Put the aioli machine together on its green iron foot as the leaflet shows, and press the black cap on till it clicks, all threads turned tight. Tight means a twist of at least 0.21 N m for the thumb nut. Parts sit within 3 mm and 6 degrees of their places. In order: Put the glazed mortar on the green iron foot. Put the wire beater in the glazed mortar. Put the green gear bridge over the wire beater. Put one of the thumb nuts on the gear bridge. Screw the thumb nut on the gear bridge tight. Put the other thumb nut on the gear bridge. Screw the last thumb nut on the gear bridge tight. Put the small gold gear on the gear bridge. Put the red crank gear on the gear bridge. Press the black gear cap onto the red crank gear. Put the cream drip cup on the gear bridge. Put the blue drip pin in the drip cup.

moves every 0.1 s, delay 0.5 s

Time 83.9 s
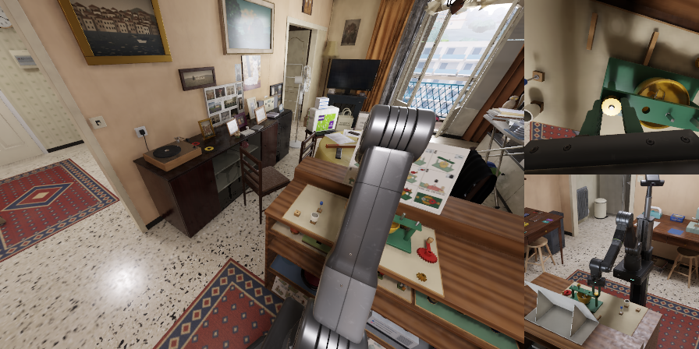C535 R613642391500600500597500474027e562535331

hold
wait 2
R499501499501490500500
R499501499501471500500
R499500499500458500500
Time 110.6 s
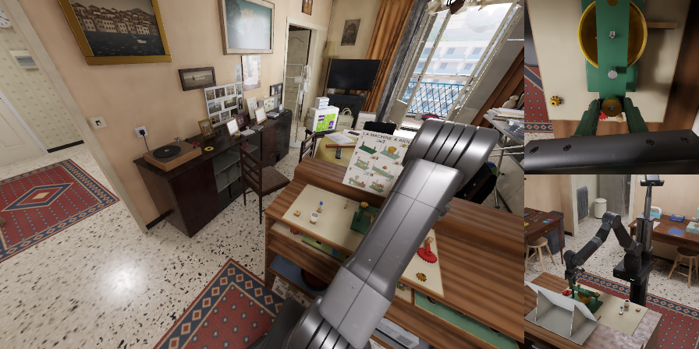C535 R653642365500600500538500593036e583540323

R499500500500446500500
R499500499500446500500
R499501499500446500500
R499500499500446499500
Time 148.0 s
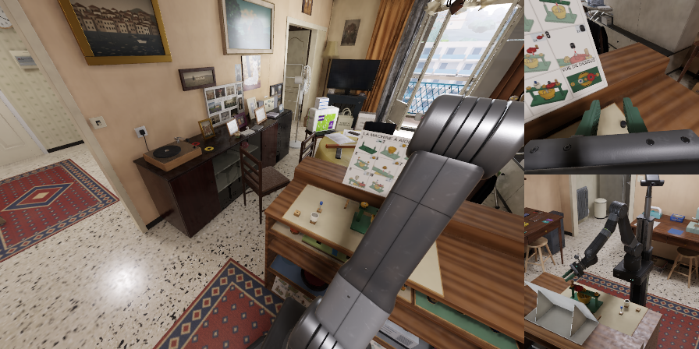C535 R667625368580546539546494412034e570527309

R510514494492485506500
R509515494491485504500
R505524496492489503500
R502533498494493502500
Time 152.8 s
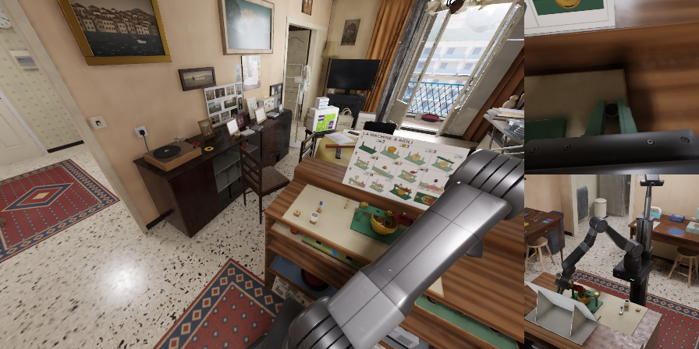C535 R681665368540569560583500445017e603552313

R468453506500483500500
R463457506500482500500
R459461506501482500500
R453470507501483500500
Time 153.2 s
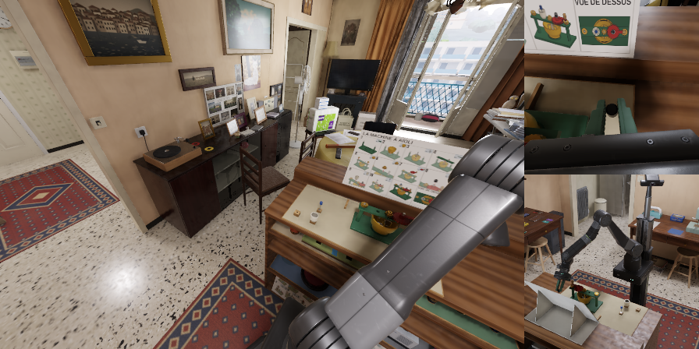C535 R676646369527569567593500462017e596543308

R450482507500483500500
R458504506500484500500
R470524504500486501500
R484529502500489501500
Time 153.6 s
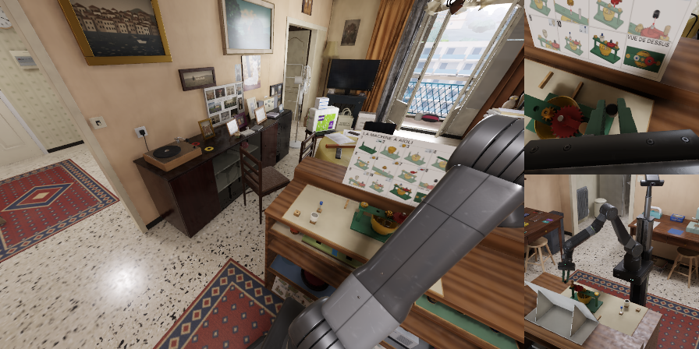C535 R662627372510569572599500487017e585533304

R493523501500492500500
R497512500
R498504499500499500500
hold
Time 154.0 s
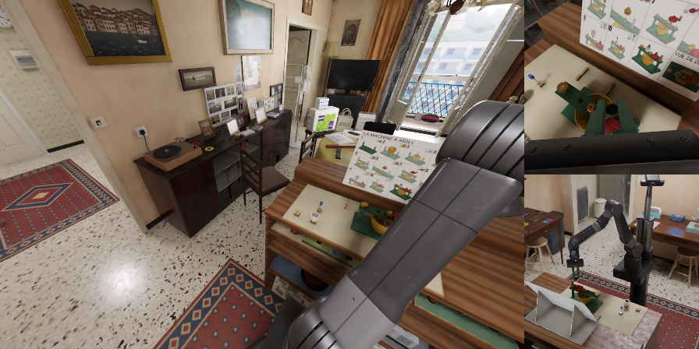C535 R644623375493569572599499510017e577528302

hold
R499501500
R499503500
R500505500
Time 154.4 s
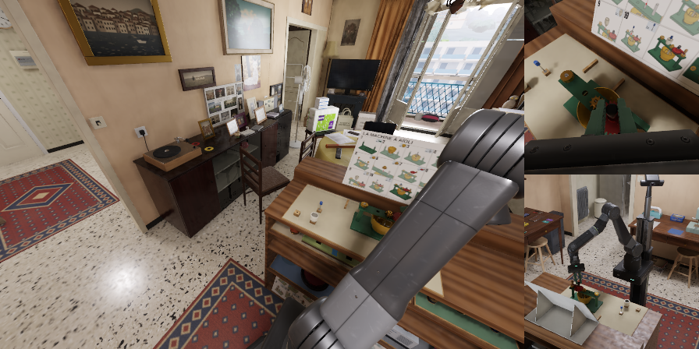C535 R641631375486569571598500520017e582532305

R500506499
R499506499
R499506499
R499506500
R499506500
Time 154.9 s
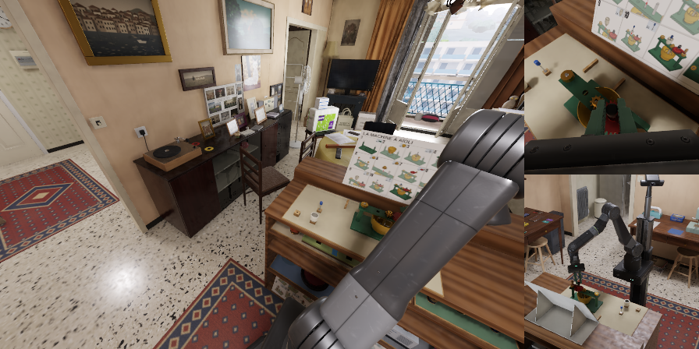C535 R641631375486569571598500520017e582532305

R499506500
R499509500
R499510500
hold
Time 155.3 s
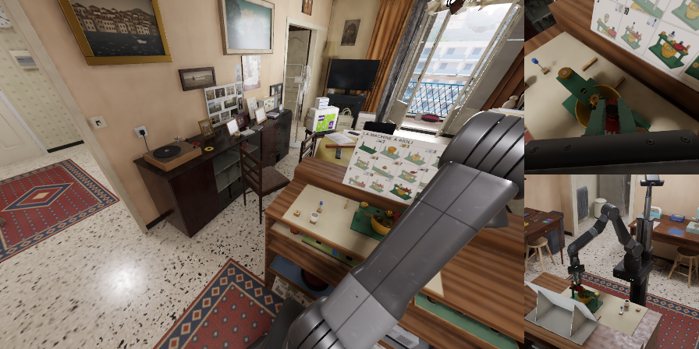C535 R642633375486569571598500520017e583533306

hold
R499508500
R499505500
R499503500
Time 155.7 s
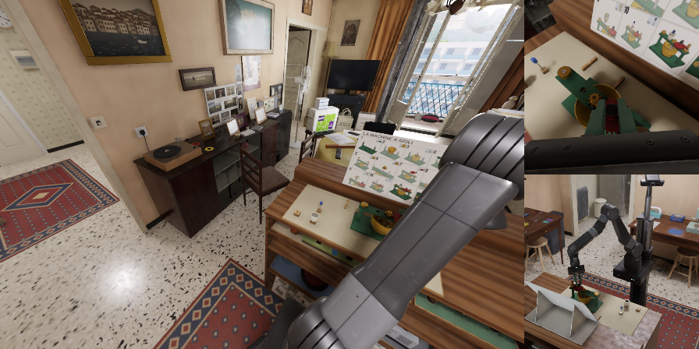C535 R642634375486568572598500520017e585533306

R499501500
R499500500
hold
R499500500500500500500
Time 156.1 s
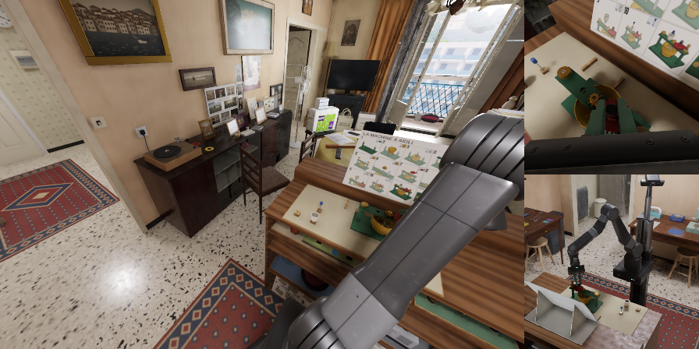C535 R642634375486568572598499520017e585533306

hold
R499500500500500500511
hold
hold
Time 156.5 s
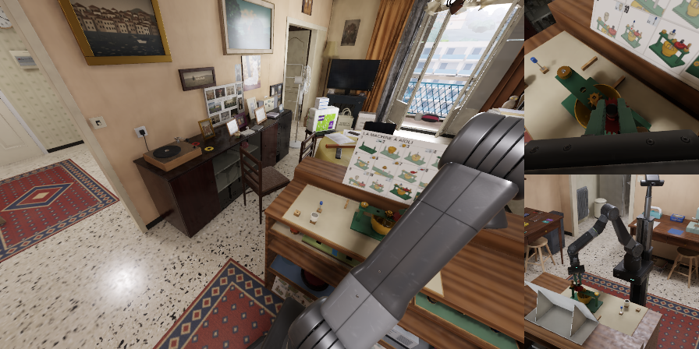C535 R642634375486569571598500520017e584533306

hold
hold
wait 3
R499492496
R498484493
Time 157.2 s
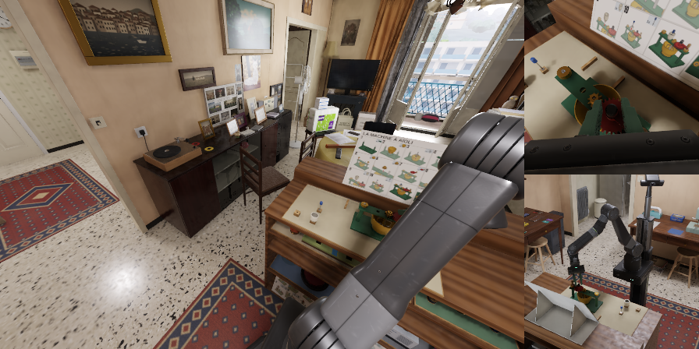C535 R642634375486569571598500520028e584533306

R488480494
R474483498
R460493504499501500500
R452505508498501500526
R450512510
R451514510499500499500
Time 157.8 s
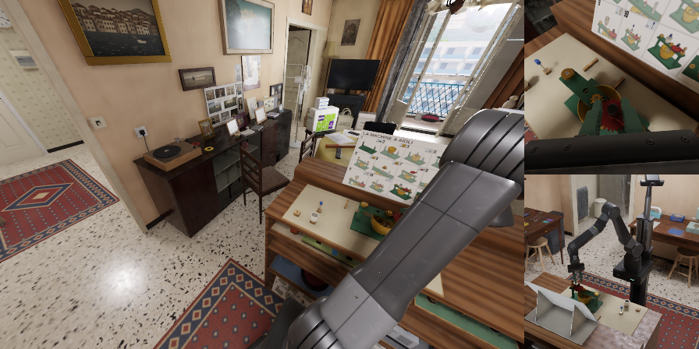C535 R641630373486569571598500520028e582531304

R451516510499500499500
R450517510499500500500
R451518510499500500500
R452518509499500500500
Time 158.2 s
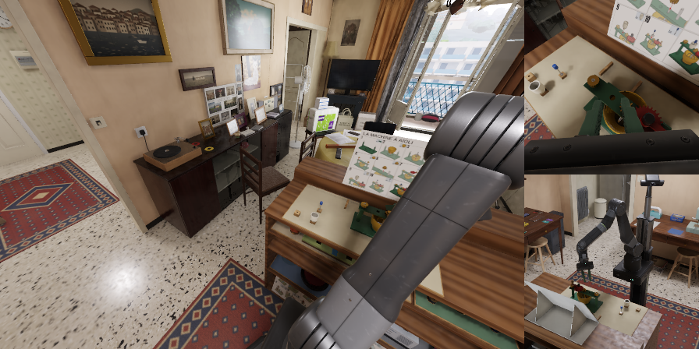C535 R624628376486570570598500519028e571525302

R452518510499501500500
R452518510499501500500
R452519510498500500500
R453519510
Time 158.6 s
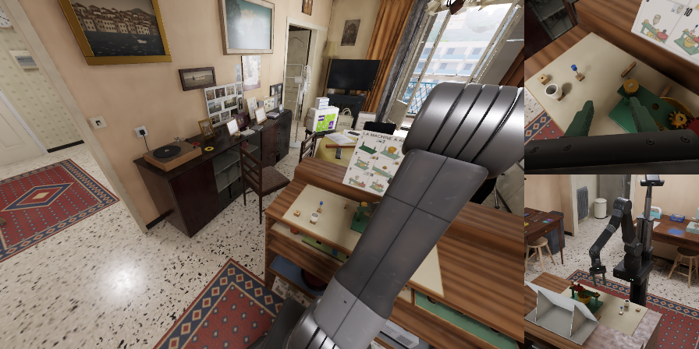C535 R603635380487571569598500518054e562522304

R457517509499500500500
R462514507
R471510505
R480506503
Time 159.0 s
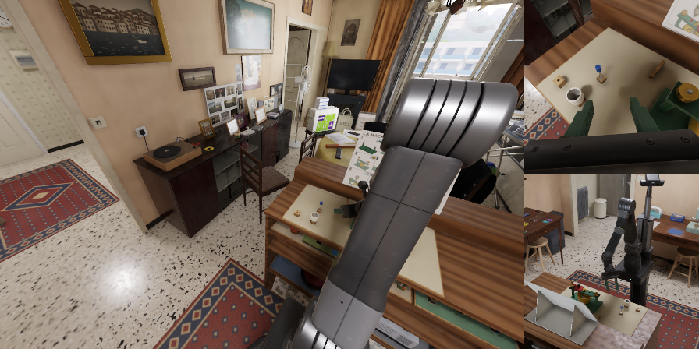C535 R583642385488572568599500517054e555522307

R490503501
hold
hold
hold
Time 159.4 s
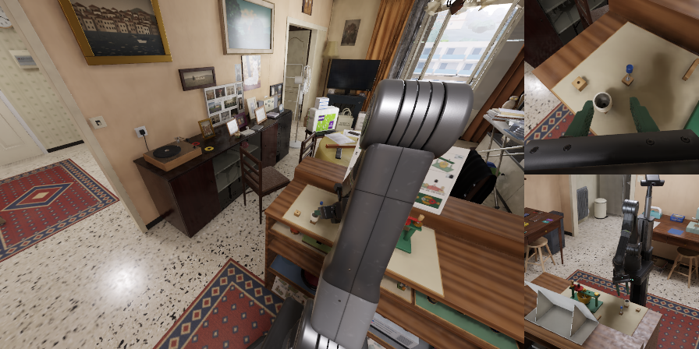C535 R566649389489574567599500517054e550522313

hold
R501502499
hold
hold
hold
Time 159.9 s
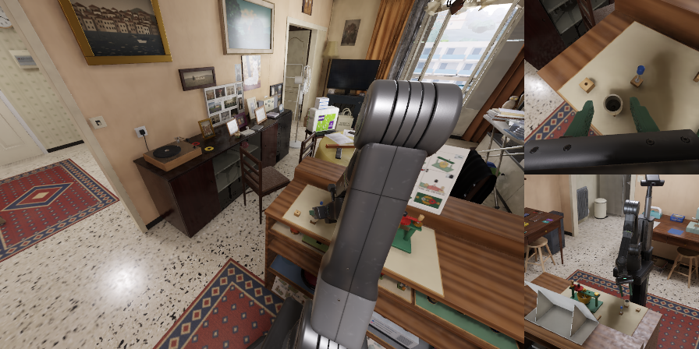C535 R562650390488573567599500517054e549523314

R499508502
R499515505500501500500
R499518507
R499517507500500500500
R499516506
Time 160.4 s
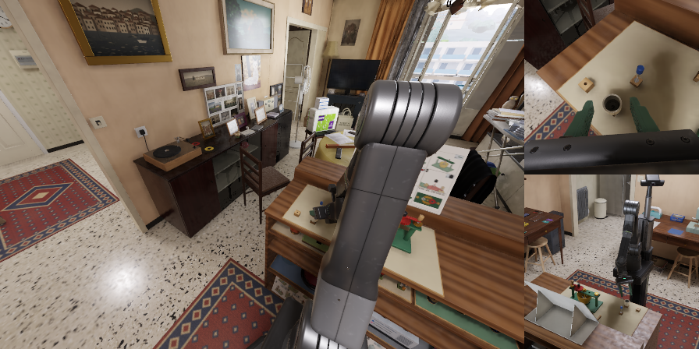C535 R562650390488573567598500517054e549523314

R499513505
R499508502
hold
hold
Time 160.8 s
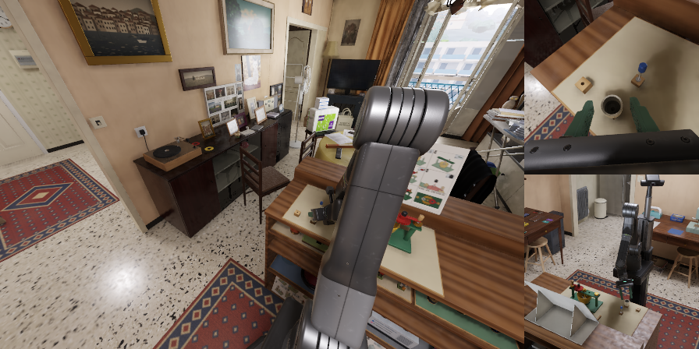C535 R562656393489574567599500516054e551526320

R500501499500500500478
hold
R499501499
hold
